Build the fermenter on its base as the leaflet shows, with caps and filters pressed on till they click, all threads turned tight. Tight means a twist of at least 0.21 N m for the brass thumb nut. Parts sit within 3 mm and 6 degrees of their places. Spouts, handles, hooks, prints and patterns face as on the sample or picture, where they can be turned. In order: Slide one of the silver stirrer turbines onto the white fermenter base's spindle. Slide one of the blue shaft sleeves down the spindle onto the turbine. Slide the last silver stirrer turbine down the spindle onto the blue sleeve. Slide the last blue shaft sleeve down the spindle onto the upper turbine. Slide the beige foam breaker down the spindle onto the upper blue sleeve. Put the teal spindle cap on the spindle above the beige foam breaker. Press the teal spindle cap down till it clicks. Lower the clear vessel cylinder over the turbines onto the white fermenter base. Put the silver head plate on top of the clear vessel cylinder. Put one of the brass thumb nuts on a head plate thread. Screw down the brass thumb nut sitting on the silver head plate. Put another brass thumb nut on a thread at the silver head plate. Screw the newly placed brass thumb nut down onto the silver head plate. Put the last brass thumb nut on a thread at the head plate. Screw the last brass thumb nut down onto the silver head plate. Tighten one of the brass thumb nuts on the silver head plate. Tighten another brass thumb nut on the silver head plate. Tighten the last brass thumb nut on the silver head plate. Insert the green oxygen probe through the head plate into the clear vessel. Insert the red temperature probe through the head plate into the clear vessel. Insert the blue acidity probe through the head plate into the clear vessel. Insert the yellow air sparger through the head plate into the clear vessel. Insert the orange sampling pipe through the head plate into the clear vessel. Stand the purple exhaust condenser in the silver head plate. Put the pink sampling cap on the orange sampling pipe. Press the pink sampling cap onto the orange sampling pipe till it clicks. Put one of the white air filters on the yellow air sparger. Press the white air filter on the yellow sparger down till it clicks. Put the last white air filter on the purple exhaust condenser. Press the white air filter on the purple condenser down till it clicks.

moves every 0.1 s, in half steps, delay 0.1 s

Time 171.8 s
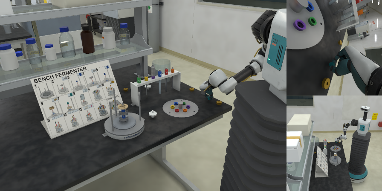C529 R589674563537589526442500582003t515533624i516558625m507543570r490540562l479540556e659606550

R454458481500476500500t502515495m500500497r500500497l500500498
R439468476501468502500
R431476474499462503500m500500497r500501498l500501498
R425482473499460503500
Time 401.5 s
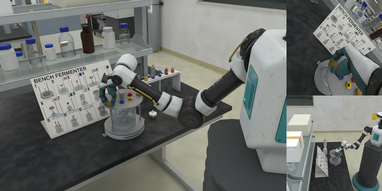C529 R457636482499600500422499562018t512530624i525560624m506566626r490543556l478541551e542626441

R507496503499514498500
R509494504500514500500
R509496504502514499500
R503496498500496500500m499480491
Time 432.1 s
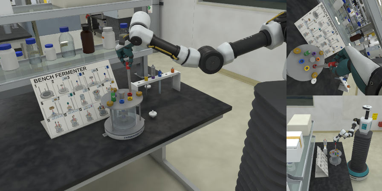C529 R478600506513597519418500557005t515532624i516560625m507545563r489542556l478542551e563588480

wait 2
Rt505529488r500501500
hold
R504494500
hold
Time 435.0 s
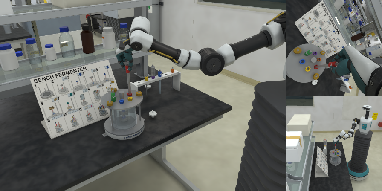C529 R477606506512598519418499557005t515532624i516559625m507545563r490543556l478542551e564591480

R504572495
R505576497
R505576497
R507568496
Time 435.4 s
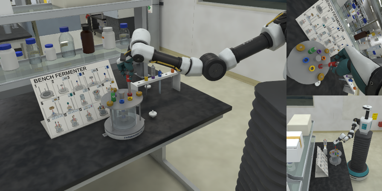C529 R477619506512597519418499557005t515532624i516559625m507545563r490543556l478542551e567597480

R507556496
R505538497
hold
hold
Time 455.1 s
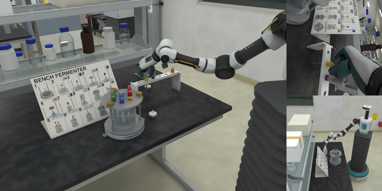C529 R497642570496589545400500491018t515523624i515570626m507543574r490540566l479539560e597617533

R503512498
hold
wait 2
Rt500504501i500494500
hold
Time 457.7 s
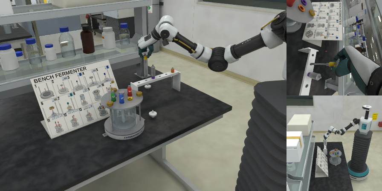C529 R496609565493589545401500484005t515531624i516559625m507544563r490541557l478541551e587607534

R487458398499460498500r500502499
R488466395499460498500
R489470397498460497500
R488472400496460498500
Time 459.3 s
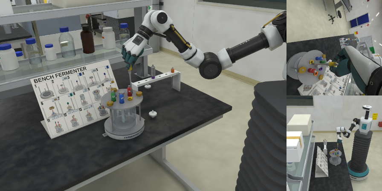C529 R481599496461590520457501410005t515531624i516559625m507544563r490543556l478542551e569602499

hold
hold
hold
hold
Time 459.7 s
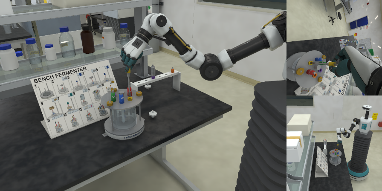C529 R480601495459589519458500409006t517531624i516559625m507545563r490543556l478542551e570603499

R502500499
R502504499
R502508499t502530487
R502508499
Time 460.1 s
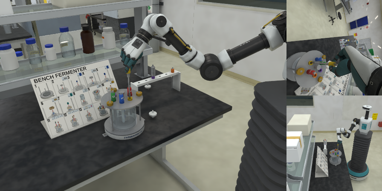C529 R480602495459589519458500409006t517531624i516559625m507545563r490543556l478542551e570603499

R502506499
R503506498
R502506496
R502506496
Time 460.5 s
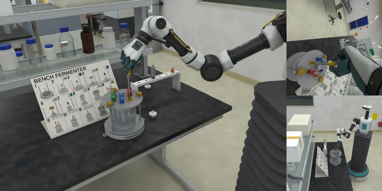C529 R480604495459589519458500409006t517531624i516559625m507545563r490543556l478542551e571604499

R502508496
R503510498
R502510499
hold
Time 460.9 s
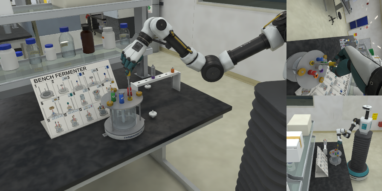C529 R480605495458589519458500409006t515532624i516559625m507545563r490543556l478542551e571605499

hold
hold
R503526498
R503546498
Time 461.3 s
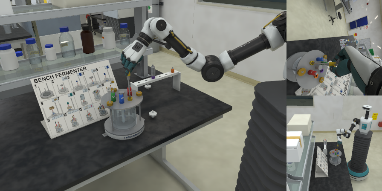C529 R479606495458589519458500409006t515532624i516559625m507545563r490543556l478542551e572605499

R503568498
R503578498
R503588498
R502586499
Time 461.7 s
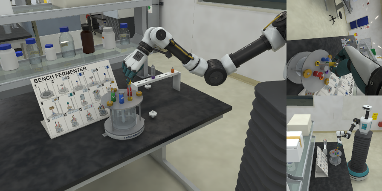C529 R480620495459589519458500409006t515531624i516559625m507545563r490543556l478542551e576612499

R503566498
R507556496
R504542495
R505536497
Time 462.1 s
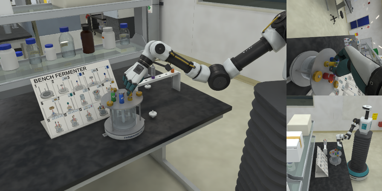C529 R480631494458589519458500409006t514532624i516559625m507545563r490543556l478542551e580616499

R502526499
hold
hold
hold
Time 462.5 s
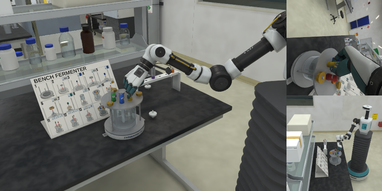C529 R480633494458589519458500409006t514532624i516559625m507545563r490543556l478542551e581617499

R502500499t505523492i505477490
R502494499t501508498i501492498
R502492499t500499500i500501500
Rt500497500i500503500
Rt500496500i500505500
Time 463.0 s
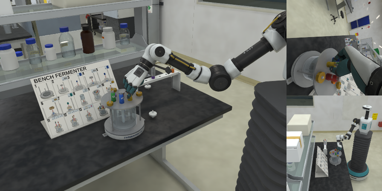C529 R480633494459589519458500409008t514530624i515561626m507545563r490543556l478542551e580616499

R502490499t500492500i499510500m500498503r500498504l501498502
R503474498t501495500i500508500m500499504r500499503l501497503
R503454498i500504500m499500506r500498507l500498505
R507434508499506498500t501500500m499500506r500500504
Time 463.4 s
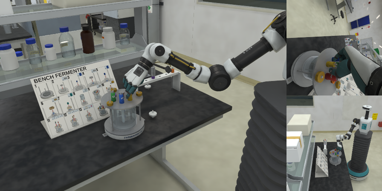C529 R480632495459589519458500409018t514523624i515570626m507544565r490542559l479540553e580616499

R511430519497512495500m499500506r500500503l500500503
R520444537494522490500m500500502r500500502
R528468551492530486500m500500502r500500502l501500502
R532484560492536486500m500500502r500500502
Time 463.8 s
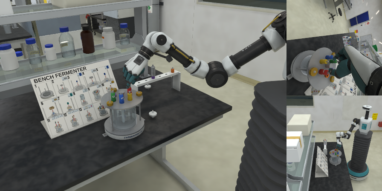C529 R483619500465591520449500414019t515523624i515570626m506544572r490541563l478539557e578612503

R533494562493538488500r500500502l501500502
R535500561493538488500
R536500563492540491500m500500501r500499501l500500501
R536500563493540492500
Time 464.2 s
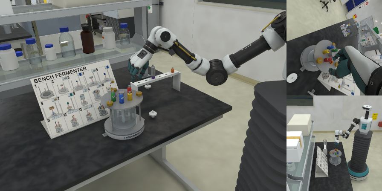C529 R489619513478595522428500430018t515523624i515570626m506544574r490541566l479539559e582614512

R536502563494540494500
R535504561494538494500
R534502564494540494500
R534502564496540493500
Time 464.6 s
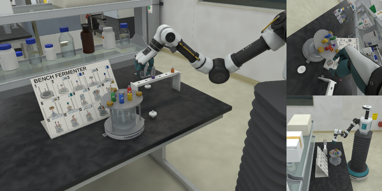C529 R497620526489597522412501452018t515523624i515570626m506544574r490540566l479539560e588616522

R536502563497540495500
R536504563498540497500
R536502563498540497500
R536504563498540497500
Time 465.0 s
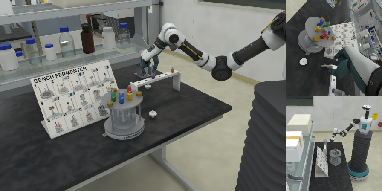C529 R504621539498598522402503479018t515523624i515570626m506544574r490540566l479539560e594616531

R537504562498540497500
R537504562499540498500
R536502563499540498500
R537502564502540499500
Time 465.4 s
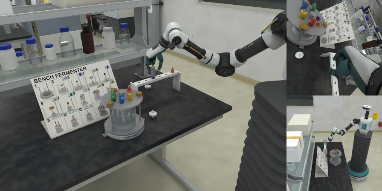C529 R511623552506598519400504506018t515523624i515570626m506544574r490540566l479539560e601614540

R537502564502542499500
R537504562502542499500
R537504562502540499500
R537506562502540499500
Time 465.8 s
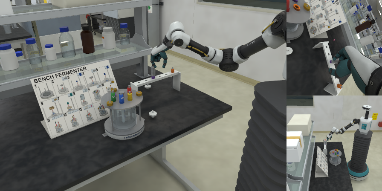C529 R518624564511598517406505534018t515523624i515570626m506544574r490540566l479539560e608611547

R536506563502540499500
R536506563503540498500
R537504562504540500500
R537506562504540500500
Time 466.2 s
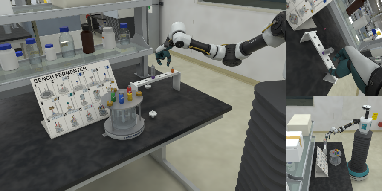C529 R525626578517597515419505559018t515523624i515570626m506544574r490540566l479539560e613607553

R537508562503540501500
R536510560504540502500
R535512558504540502500
R532516553505536501500
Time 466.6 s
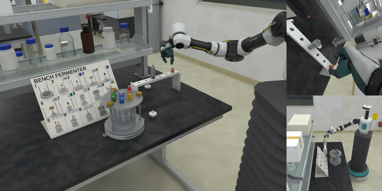C529 R533628590519597512439503579018t515523624i515570626m506544574r490540566l479539560e616603557

R528520546503530501500
R522524533503522501500
R516524523503516501500
R508516509
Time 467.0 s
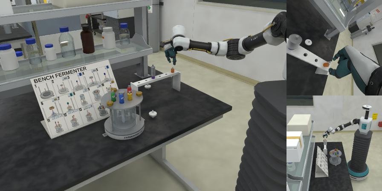C529 R537632598521597510454501589018t515523624i515570626m506544574r490540566l479539560e617603558

R504506502
hold
R502496496500500500500
hold
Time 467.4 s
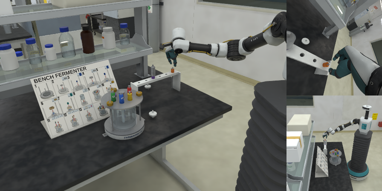C529 R538635600521597510457500590018t515523624i515570626m506544574r490540566l479539560e618604557

R501496497
R499504498
R498518497
R498530497
R501534497
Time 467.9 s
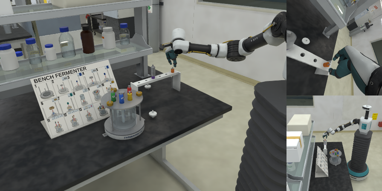C529 R538638600521597509457500590018t515523624i515570626m506544574r490540566l479539560e617606556

R501532497
R501528497
R501518497
R501508497
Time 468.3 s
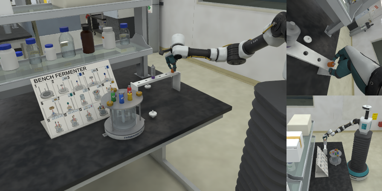C529 R538644600521597509457500590018t515523624i515570626m506544574r490540566l479539560e617609553

hold
hold
hold
Rt500505500i500494500
hold
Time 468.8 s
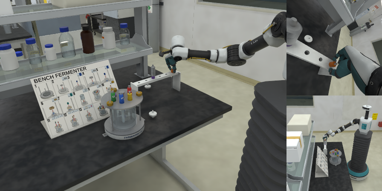C529 R538645600521597510457500590017t515524624i515569626m506544574r490540566l479539560e617609553

Ri500493499
Rt500504500i500493499
Rt500504500i500494500
Rt500504500
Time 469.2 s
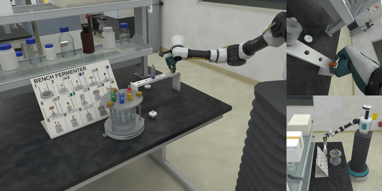C529 R538645600521597510457500590008t515529624i515561626m506544574r490540566l479539560e617609553

Rt501505498i501495498
Rt502517494i503484493m500500497r500500498l500501498
Rt503527489i505474487r500500497l501500497
Rt503529488i505473487m500500497l501500497
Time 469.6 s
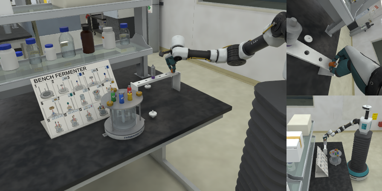C529 R538645600521597510457500590006t515531624i516559625m506544572r490540564l479539558e617609553

R502484496t503529488i505473487m500500497r500500497l501501497
R502466496m500500497r500500497l501501497
R502442499m500500497
R501426497m500500497r500500497l500500498
